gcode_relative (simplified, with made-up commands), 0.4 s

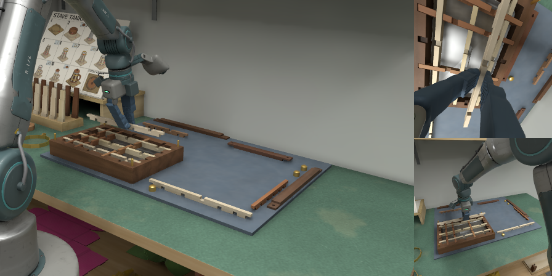R 572 169 109, 20 -2 -98, 98 1 20, 9. Base. Camera -371 -696 506, 80 51 -32, 55 -83 6

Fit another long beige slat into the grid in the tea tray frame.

G91 G1 X-57.3 Y-1.8 Z-24.7 A-0.3 B-0.5 C0.0 S0.0
